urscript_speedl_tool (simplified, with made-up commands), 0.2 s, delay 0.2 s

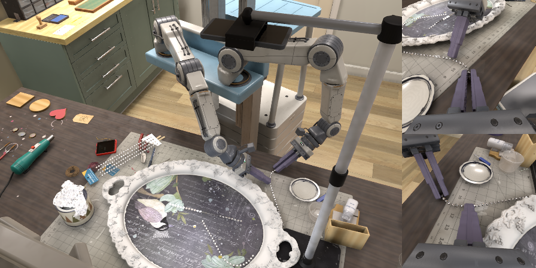R 194 955 754, 76 63 -14, -18 0 -98, 0. L 243 958 815, -76 57 -30, -37 0 93, 7. Camera 972, -4 68 73, 100 5 0

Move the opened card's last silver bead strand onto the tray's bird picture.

right: speedl(in_tool([0.000, 0.000, 0.000, 0.00, 0.00, 0.00]), a=5)
right: rq_move(254)
left: speedl(in_tool([0.028, -0.008, -0.014, 0.16, -0.55, -0.16]), a=5)
left: rq_move(255)
